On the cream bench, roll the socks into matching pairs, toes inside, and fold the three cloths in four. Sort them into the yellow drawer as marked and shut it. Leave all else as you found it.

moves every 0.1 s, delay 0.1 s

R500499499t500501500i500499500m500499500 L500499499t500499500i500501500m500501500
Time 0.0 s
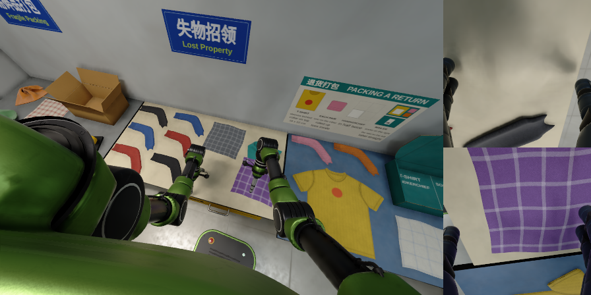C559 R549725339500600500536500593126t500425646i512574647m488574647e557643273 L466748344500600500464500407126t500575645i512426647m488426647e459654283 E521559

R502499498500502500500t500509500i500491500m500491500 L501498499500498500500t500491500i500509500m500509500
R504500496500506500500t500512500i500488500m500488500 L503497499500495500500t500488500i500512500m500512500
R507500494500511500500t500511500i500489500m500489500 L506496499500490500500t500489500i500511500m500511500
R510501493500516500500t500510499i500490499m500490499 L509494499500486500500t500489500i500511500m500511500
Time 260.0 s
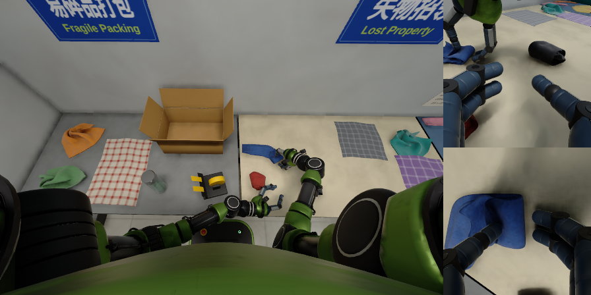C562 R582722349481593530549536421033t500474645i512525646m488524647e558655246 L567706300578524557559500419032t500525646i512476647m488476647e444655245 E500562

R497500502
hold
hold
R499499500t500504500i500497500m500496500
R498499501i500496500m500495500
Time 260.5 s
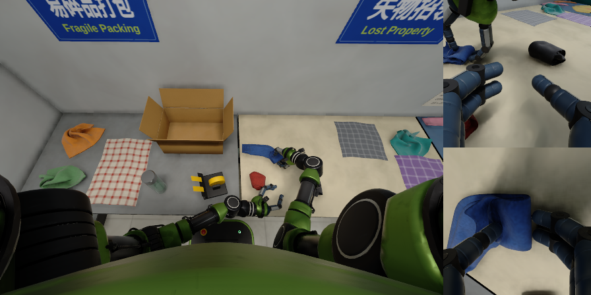C562 R582722350481593531549536421033t500474645i512525646m488524647e558655247 L567706300578524557559500419032t500525646i512476647m488476647e444655245 E500562

R498498502t500504500i500496500m500495500
R498497502500499500500t500504500i500496500m500495500
R498496502t500504500i500496500m500495500
R498496502500498500500t500504500i500496500m500495500
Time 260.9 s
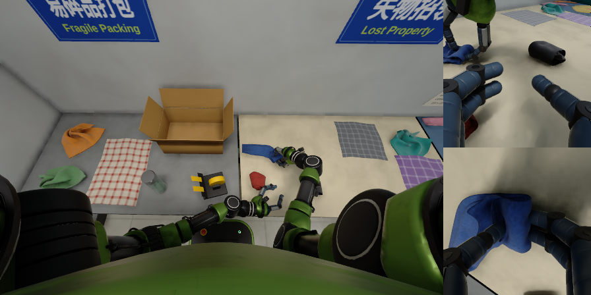C562 R581722351481593530550536421023t500480645i512520646m488519647e559655248 L567706300578524557559500419032t500525646i512476647m488476647e444655245 E500562

R497496503498498498500t500504500i500496500m500495500
R497495503496499497500t500504500i500496500m500495500
R497495504494499496500t500504500i500496500m500495500
R498495503494499496500t500504500i500496500m500495500
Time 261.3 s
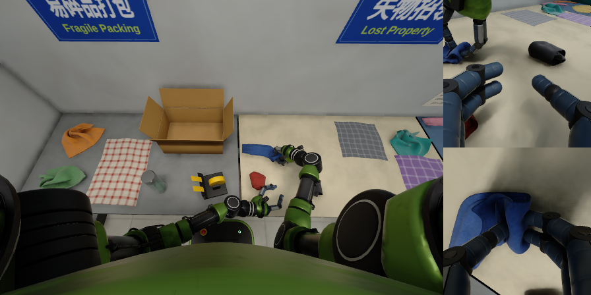C562 R580721352482595527552533421013t500484645i512516646m488513647e559655249 L567706300578524557559500419032t500525646i512476647m488476647e444655245 E500562

R498495502494498496500t500504500i500496500m500495500
R498496501494498496500t500505500i500496500m500495500
R498496501494499496500t500505500i500495500m500494500
R499497501494499496500t500505500i500495500m500494499
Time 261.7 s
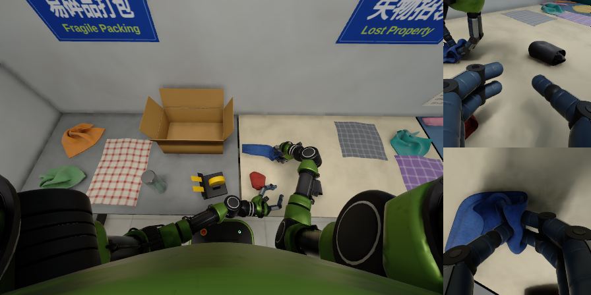C562 R580719353486597519555524420005t500488646i512512647m488509647e560655251 L567706300578524557559500419032t500525646i512476647m488476647e444655245 E500562

R499497500494499496500t500506500i500495500m500493499
R499497500495498496500t500504500i500494500m500492499
R499497499496499497500t500502499i500493499
Ri500492499m500496498
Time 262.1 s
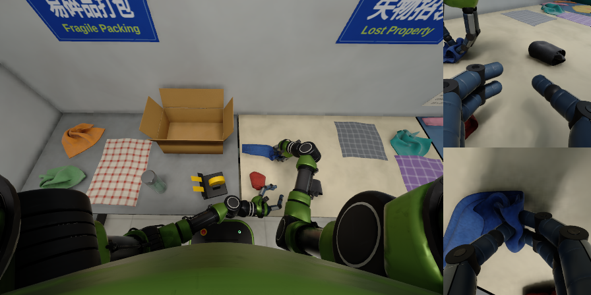C562 R580719353491599512557515419002t500489647i512509648m488507649e561655253 L567706300578524557559500419032t500525646i512476647m488476647e444655245 E500562

Rt500502498i500492498
Rt500508497i500496498m500493497
Rt500512496i500494497m500490497
Ri500494496m500489496
R503499498
R506499497500499500500
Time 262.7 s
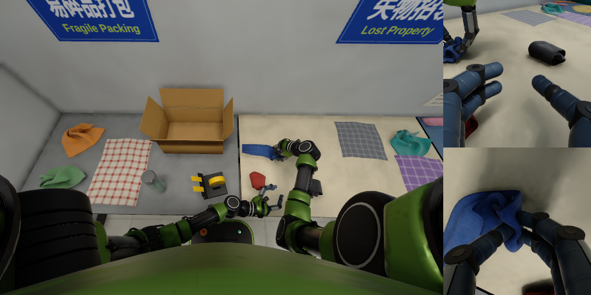C562 R580718353492599511557514419001t500489647i512507648m488506649e561655254 L567706300578524557559500419032t500525646i512476647m488476647e444655245 E500562

R512499494
R515499492500498499500
R518499491
R519499491499498499500
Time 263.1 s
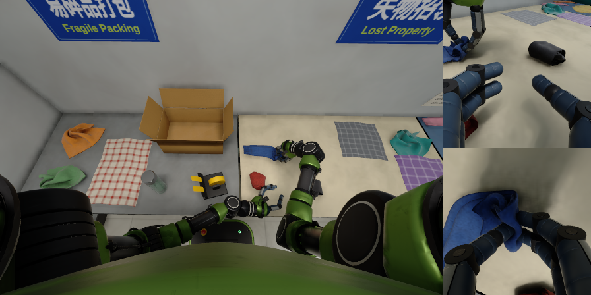C562 R584718351492599511558514420001t500489647i512507647m488506649e562655254 L567706300578524557559500419032t500525646i512476647m488476647e444655245 E500562

R519499491
R519499491499498499500
R519499491
R518499491499498499500
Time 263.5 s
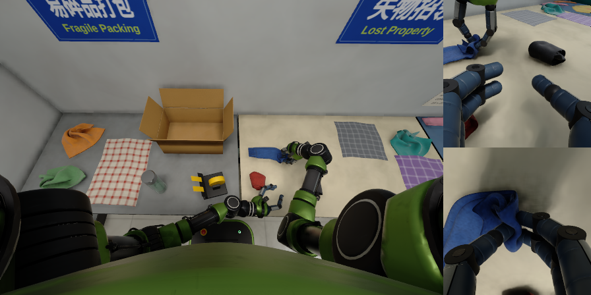C562 R591718349492599510560513421001t500489647i512507647m488506649e563655255 L567706300578524557559500419032t500525646i512476647m488476647e444655245 E500562

R519499491
R519498490
R519498491499499499500
R519498491499498499500
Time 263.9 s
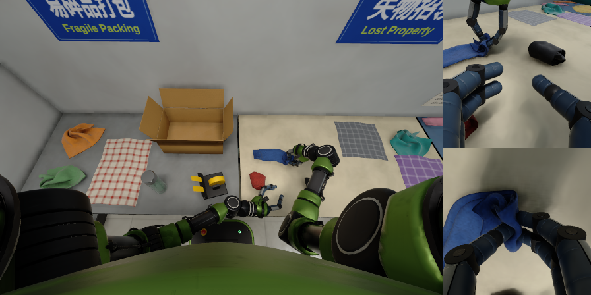C562 R598718345493599509561512422001t500489647i512507647m488506649e564655256 L567706300578524557559500419032t500525646i512476647m488476647e444655245 E500562

R519499491
R518499491499498500500
R515499492
R512498494
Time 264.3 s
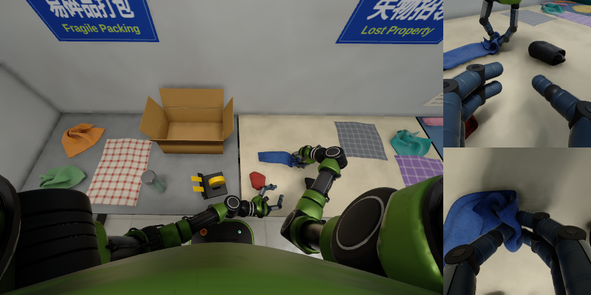C562 R605718342493599508563511423001t500489647i512507647m488506649e566654257 L567706300578524557559500419032t500525646i512476647m488476647e444655245 E500562

R507498496500499499500
hold
hold
hold
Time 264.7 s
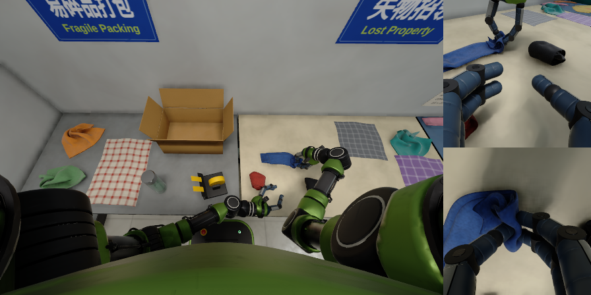C562 R608718341493599508564510424001t500489647i512507647m488506649e567654258 L567706300578524557559500419032t500525646i512476647m488476647e444655245 E500562

hold
hold
R498499499
hold
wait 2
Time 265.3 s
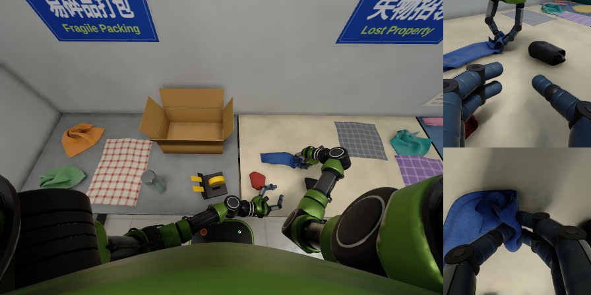C562 R607718341493599508564510424001t500489647i512507647m488506649e567654258 L567706300578524557559500419032t500525646i512476647m488476647e444655245 E500562

R498498501499499499500
R498496502496498497500
R497494504493496494500
R496492505491494491500
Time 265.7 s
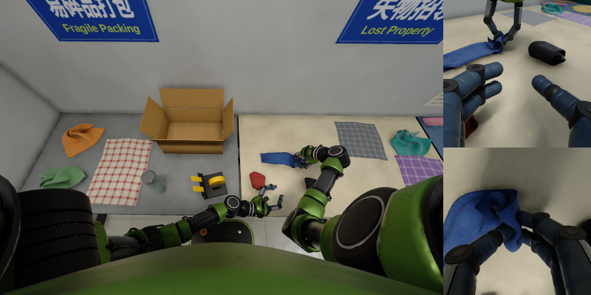C562 R607717342495600505565507425001t500489647i512507647m488506649e567654258 L567706300578524557559500419032t500525646i512476647m488476647e444655245 E500562

R494492506490493490500
R494492506490493490500
R494493506490493489500
R494493505490492489500
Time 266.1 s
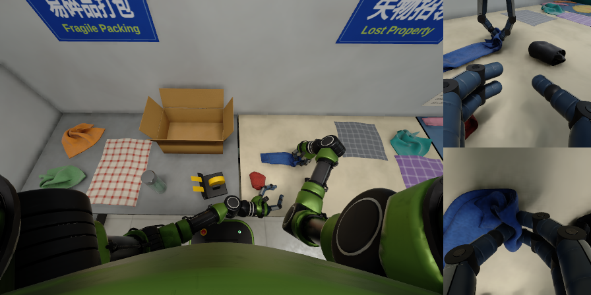C562 R606715344507599493571490430000t500489647i512507647m488506649e568654262 L567706300578524557559500419032t500525646i512476647m488476647e444655245 E500562

R494494506491492489500
R494495506491493489500
R493496506491493489500
R493496506491493489500
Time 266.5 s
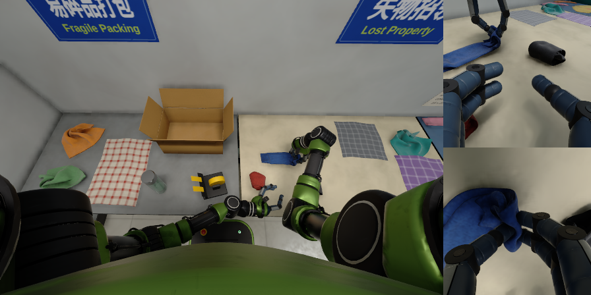C562 R604713346522596483575472439000t500489647i512507647m488506649e568653266 L567706300578524557559500419032t500525646i512476647m488476647e444655245 E500562

R492497507492491489500
R492498506493490489500
R491499507494489489500
R491499506494489489500
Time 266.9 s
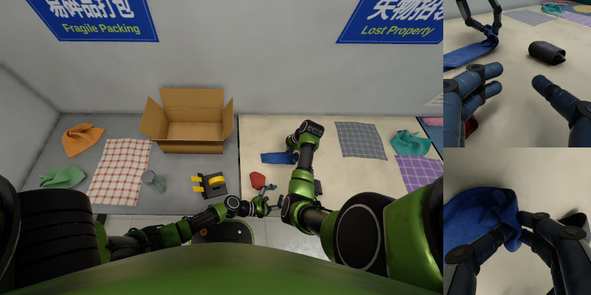C562 R602712348536590477576457451000t500489647i512507647m488506649e567652271 L567706300578524557559500419032t500525646i512476647m488476647e444655245 E500562

R491500506494489490500
R491500505495489490500
R490501506495489490500
R488502505496489489500
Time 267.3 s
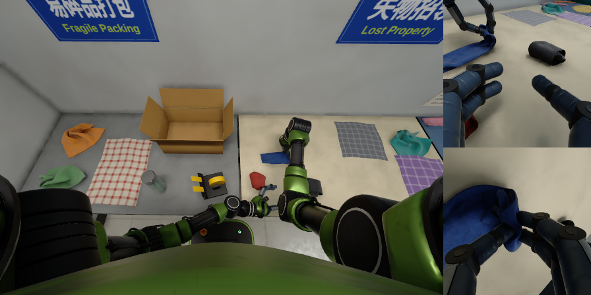C562 R600713351551583477575444465000t500490647i512507647m488506649e565651273 L567706300578524557559500419032t500525646i512476647m488476647e444655245 E500562

R487502506496488489500
R487503505497488489500
R487503504497488489500
R488503503497489489500
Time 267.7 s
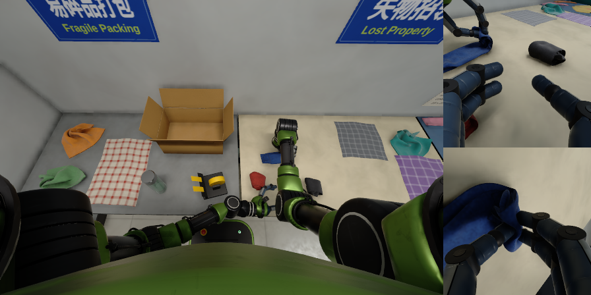C562 R596713353564574481571433478000t500490647i512507647m488506649e562651275 L567706300578524557559500419032t500525646i512476647m488476647e444655245 E500562

R488504503497489489500
R488505503498489489500
R488507502499489489500
R488507501499490490500
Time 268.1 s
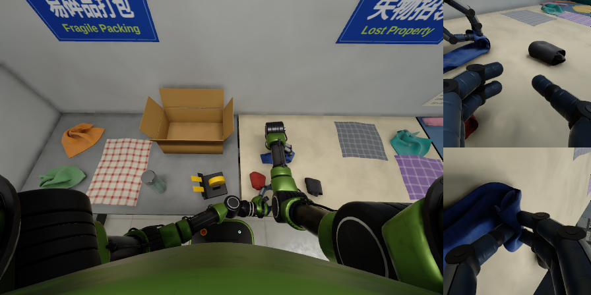C562 R592715355576564488563423490000t500490647i512507647m488506649e559651274 L567706300578524557559500419032t500525646i512476647m488476647e444655245 E500562

R491507499499492492500
R493506499500494495500
R496504499500496497500
hold
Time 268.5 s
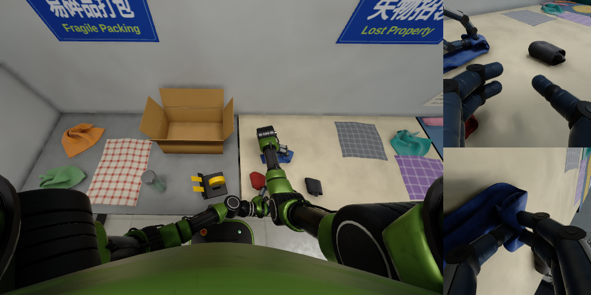C562 R589718355582557495557418497000t500490647i512507647m488506649e557651273 L567706300578524557559500419032t500525646i512476647m488476647e444655245 E500562

hold
hold
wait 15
R498499499500500508500t500510496
R496500499501499516500t500504497i500499498m500497497
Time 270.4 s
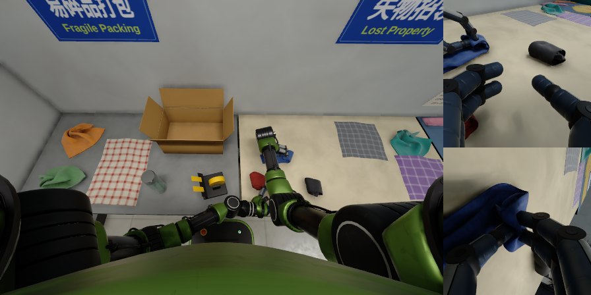C562 R589718355582556496556417497000t500490647i512507647m488506649e557652273 L567706300578524557559500419032t500525646i512476647m488476647e444655245 E500562

R495499498501499521500t500492499i500511500m500510499
R495498498501498522500t500482499i500519500m500520498
R495497499501498523500t500481500i500520500m500522499
R494497499500498523500i500513500m500516499
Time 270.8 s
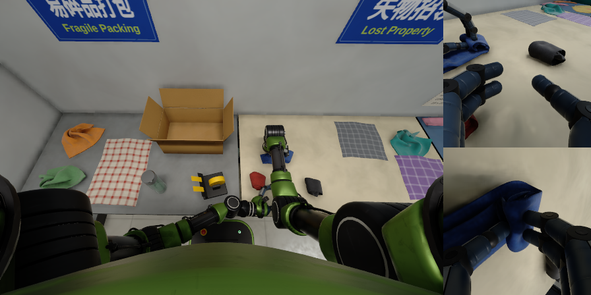C562 R587718355566575498575434497021t500480646i512519647m488517647e559652271 L567706300578524557559500419032t500525646i512476647m488476647e444655245 E500562

R493498500500499523500t500494500m500508500
R493499500500499523500t500499500m500502500
R493499499500498523500
R493499498500498523500
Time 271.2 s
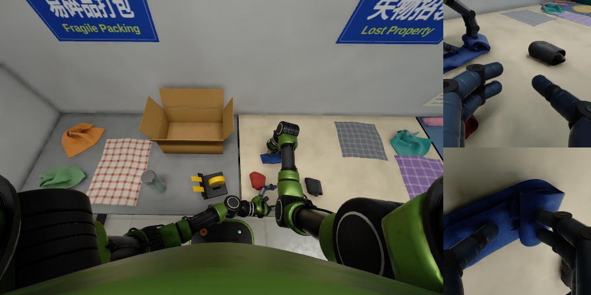C562 R584718355543590499590457499040t500471646i512528647m488528647e562652270 L567706300578524557559500419032t500525646i512476647m488476647e444655245 E500562

R493499499500498523500
R493499499500499523500
R493499499500499523500
R494499498500498523500
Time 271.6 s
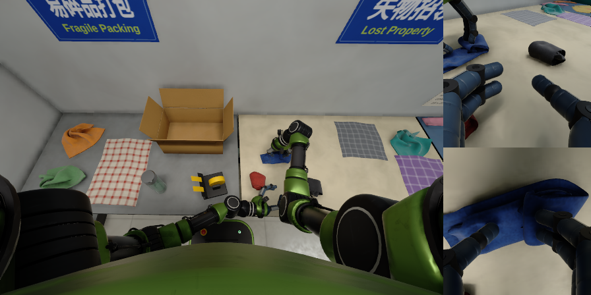C562 R581718355516599500599484501040t500471646i512528647m488528647e565651272 L567706300578524557559500419032t500525646i512476647m488476647e444655245 E500562

R496497499500498523500
R498495500500499522500
R500491500500503517500
R501486500500506511500
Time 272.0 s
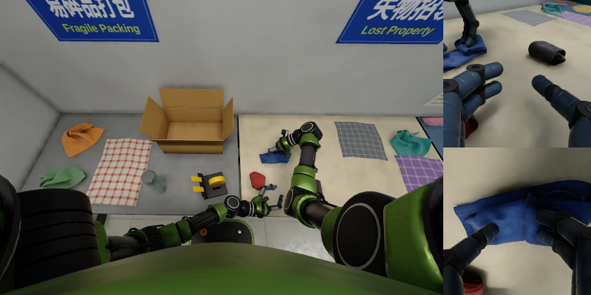C562 R579717355488599500599512502040t500471646i512528647m488528647e570650276 L567706300578524557559500419032t500525646i512476647m488476647e444655245 E500562

R505483500500509507500
R509483500500510506500
R517487499500511505500
R523490498500510505500
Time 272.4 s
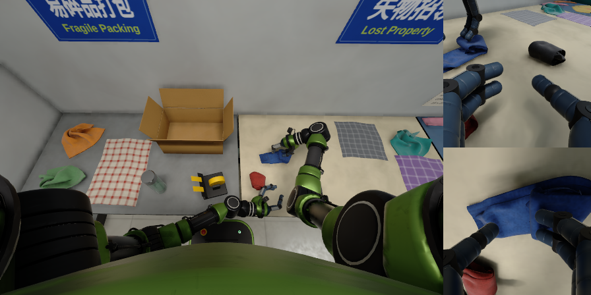C562 R581712355479598502597521492040t500471646i512528647m488528647e572649276 L567706300578524557559500419032t500525646i512476647m488476647e444655245 E500562

R527494497501510505500
R529497497501510505500
R527500497501511505500
R525502497501511505500
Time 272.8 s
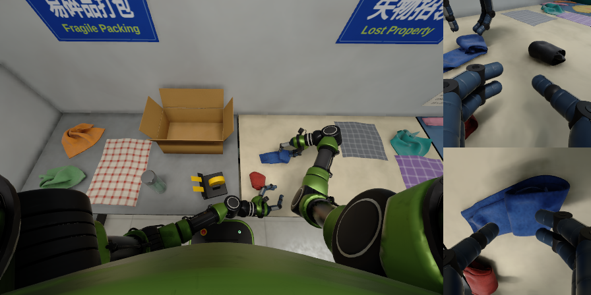C562 R591710355473596506594528480040t500471646i512528647m488528647e576649276 L567706300578524557559500419032t500525646i512476647m488476647e444655245 E500562

R520506497501510505500
R516508498502510504500
R509507499501507503500
R504503499
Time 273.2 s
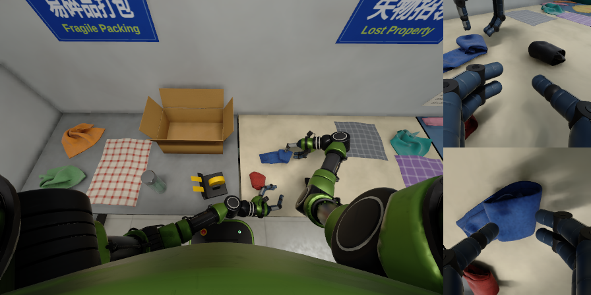C562 R598713354468594511589534469040t500471646i512528647m488528647e580648276 L567706300578524557559500419032t500525646i512476647m488476647e444655245 E500562

hold
hold
hold
R498505500500503499500
R498510501500506498500
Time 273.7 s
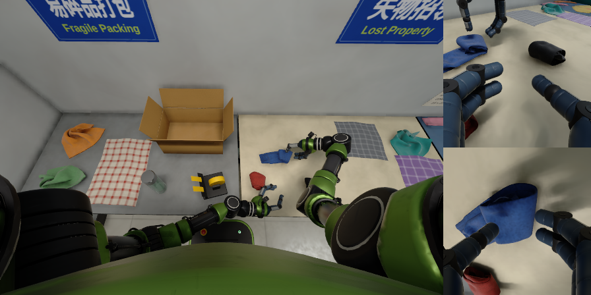C562 R598713354468594511588534467040t500471646i512528647m488528647e580648275 L567706300578524557559500419032t500525646i512476647m488476647e444655245 E500562

R498515501500507498500
R498515501500506499500
R498516500
R499515499
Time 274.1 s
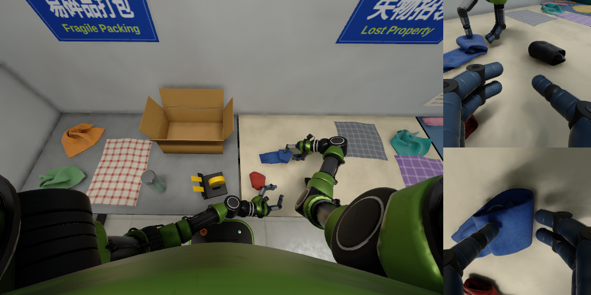C562 R598719355470594513586533461040t500471646i512528647m488528647e579649274 L567706300578524557559500419032t500525646i512476647m488476647e444655245 E500562

R499510499
hold
hold
hold
R497499499t500506500i500495500m500495500
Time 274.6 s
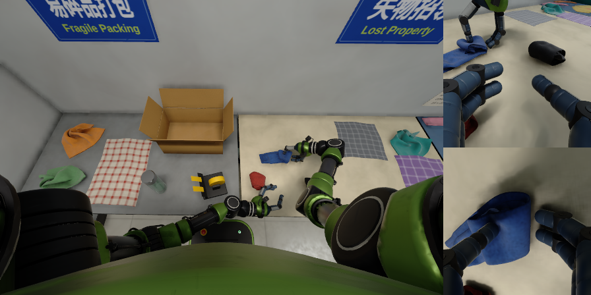C562 R598722355470594514586533460040t500471646i512528647m488528647e580648275 L567706300578524557559500419032t500525646i512476647m488476647e444655245 E500562

R496499500
R495498501t500506500i500494500m500495500
R495497501t500506500i500494500m500495500
R496497501500499500500t500506500i500495500m500495500
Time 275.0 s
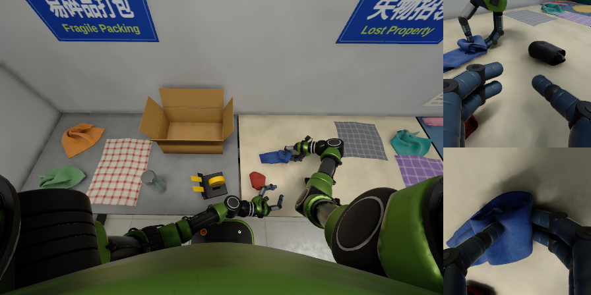C562 R597722355470594514586533460029t500477646i512523647m488523647e579648275 L567706300578524557559500419032t500525646i512476647m488476647e444655245 E500562

R496497501500498499500t500506500i500494500m500495500
R496496501499498498500t500506500i500494500m500495500
R495495501499498496500t500506500i500494500m500494500
R495495501498499495500t500506500i500494500m500494500
